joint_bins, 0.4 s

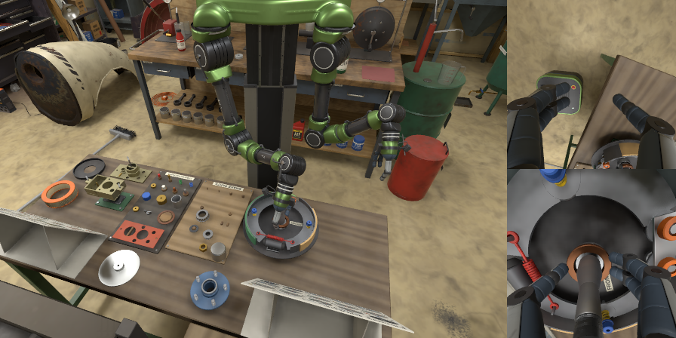R joints -41 15 98 -35 -93 -123, 492 54 76, -1 0 -100, -91 41 1, 58, tips 0 -42 145, 12 32 146, -12 33 146. L joints 57 -5 139 34 -106 142, 306 454 168, 1 -1 -100, 100 0 1, 61, tips 0 40 145, 12 -39 147, -12 -39 147. Torso joints 626. Base. Camera 1207 -6 998, -73 -5 -68, -5 100 -1

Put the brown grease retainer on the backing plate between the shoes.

128 128 128 128 128 128 88 128 124 129 128 131 129 128 131 129 128 128 128 128 128 128 125 128 128 128 128 128 128 128 128 128 128 128 128 128
